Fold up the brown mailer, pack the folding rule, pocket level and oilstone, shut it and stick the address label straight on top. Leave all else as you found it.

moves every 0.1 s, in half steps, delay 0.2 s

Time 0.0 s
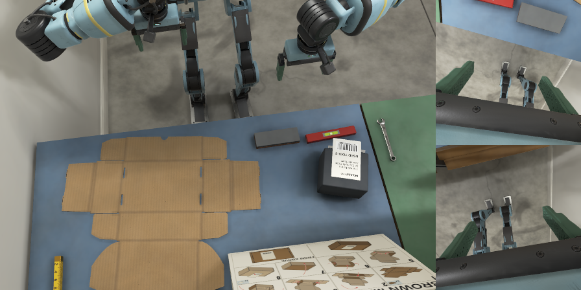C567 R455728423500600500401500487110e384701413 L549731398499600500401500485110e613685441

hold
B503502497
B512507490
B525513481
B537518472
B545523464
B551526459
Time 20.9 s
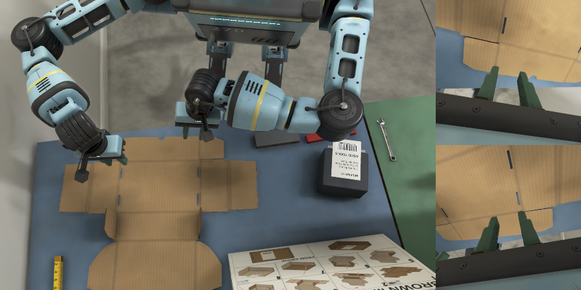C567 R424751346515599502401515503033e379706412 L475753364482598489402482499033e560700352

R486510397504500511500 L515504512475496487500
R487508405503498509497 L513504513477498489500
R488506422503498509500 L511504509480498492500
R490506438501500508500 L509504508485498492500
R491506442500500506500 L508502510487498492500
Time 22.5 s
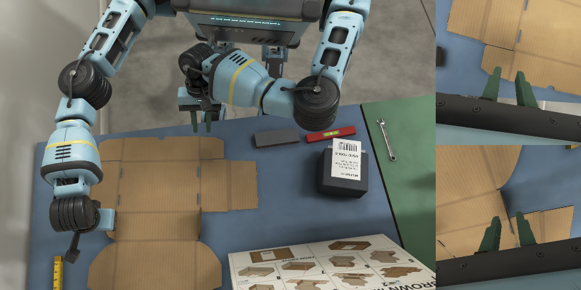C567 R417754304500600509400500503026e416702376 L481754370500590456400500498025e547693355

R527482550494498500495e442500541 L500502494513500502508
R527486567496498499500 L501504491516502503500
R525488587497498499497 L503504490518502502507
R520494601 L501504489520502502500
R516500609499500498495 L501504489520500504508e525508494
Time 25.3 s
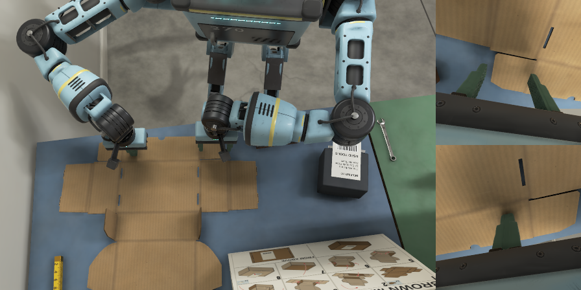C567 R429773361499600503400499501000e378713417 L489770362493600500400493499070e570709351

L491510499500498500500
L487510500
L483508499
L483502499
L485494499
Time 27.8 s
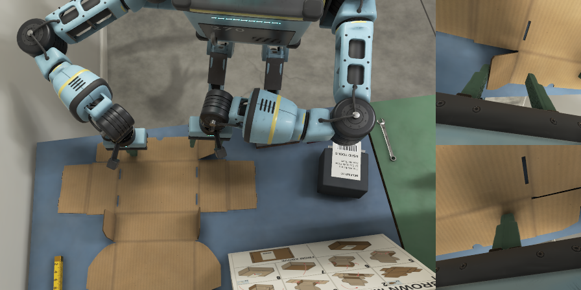C567 R429773361499600502400499501000e378713417 L480763363479598500402479497054e569709351

L451498498500500525500e495518504
L451512498501500523495
L457526498500500519500
L466534499499500517500
L476536498500500513500
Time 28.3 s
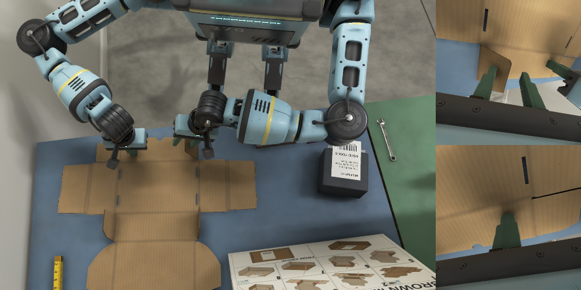C567 R429773361499600502400499501000e378713417 L467761362460592499408460498040e566712352

L485528499499500509500
L493516498500500506500
hold
L499502498500500500500
hold
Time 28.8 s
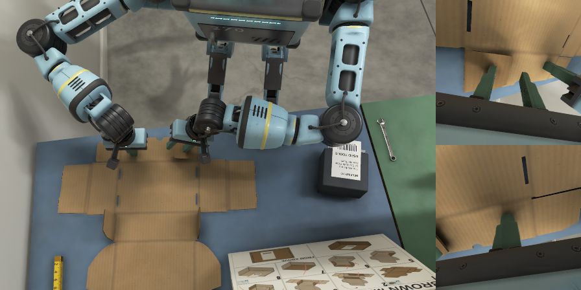C567 R429773361499600502400499501000e378713417 L461768362450586499414450498040e566720354

R498512501502500499530 L497502499500500500482
R490492501 L487504498
R479470501501500497540 L476506498500500500476
R460464501498500494531 L478508499
R445478506497500492537 L488510502500500500489
R437488509497502491500 L494512500
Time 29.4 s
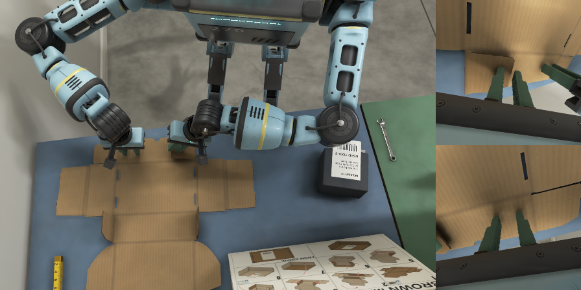C567 R427772361500600503400500501026e377711418 L460769362450587499413450498016e563720355

R439490506497502491500 L494514500
R454498503 L496516499
R469508502 L496518499
R477514500 L497526499
R478514499 L496530499e495508504
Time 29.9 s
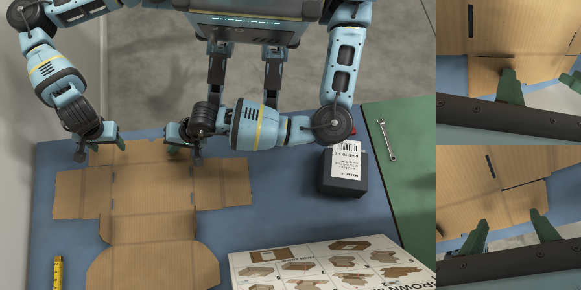C567 R412767362507600500400507502071e372707430 L457771362450587499414450498000e561722356

R485510499 L496530499
L497530499
hold
hold
hold
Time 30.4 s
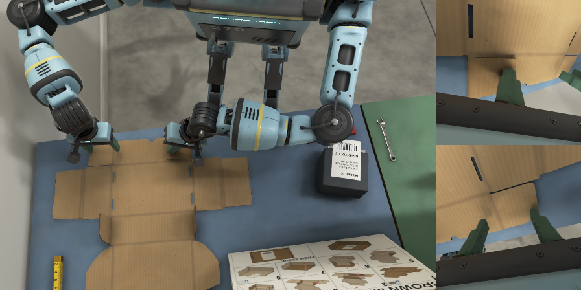C567 R408769363507600500400507502071e372707432 L456772362449586498414449498000e561721356

hold
R496502495
R496504495
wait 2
R497502497
hold
R486502490500496500500
R463502479500490500500e500492494
R463512479500490500500
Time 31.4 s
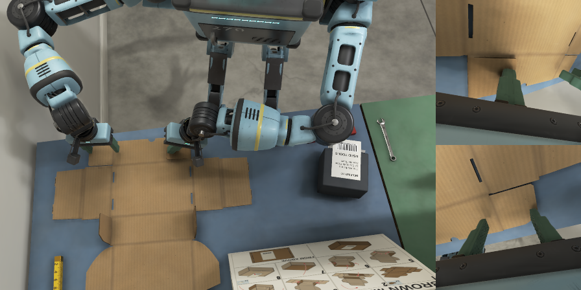C567 R407769362507600500400507502071e372707432 L456772362449586498414449498000e561722356

R483530489
R501534497
R508518497
R508508497
R512508498
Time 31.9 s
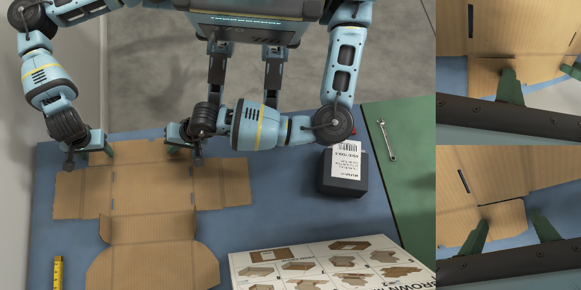C567 R402773359507600500400507496071e372707430 L456772362449586498414449498000e561722356

R513504500
R512496498 L496530499
R506486498
R508478497
R510474499
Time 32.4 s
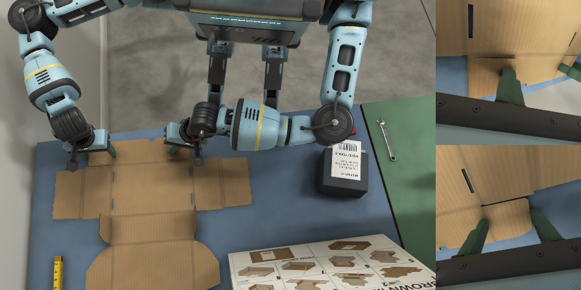C567 R404773359505600500400505496072e372707430 L456772362449586498414449498000e561722356

R514472497
R516472499
R521472499
R510476499
R489482498
